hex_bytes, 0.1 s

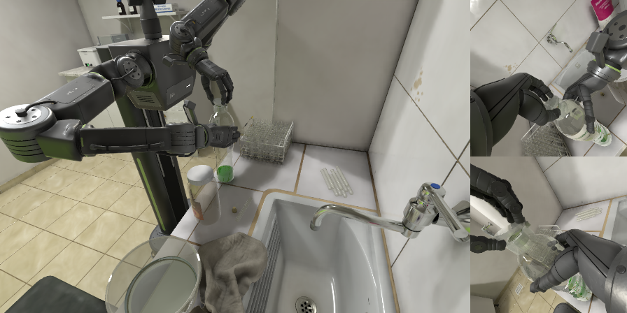R -60 316 628, -8 32 95, 97 22 1, 76, tips 13 -5 104, 18 84 105, 4 84 106, -9 87 103, -22 82 89. L -61 227 629, 14 98 -10, -80 17 57, 26, tips 16 -23 104, 18 -60 105, 3 -62 105, -10 -55 102, -23 -57 92. Camera 1396, -3 56 83, 100 6 0

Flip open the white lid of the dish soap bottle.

8008008008008008003CF800800800800800800800800800800800800800800800800800800800800800DD6800800800800800800800800800800800800800800800
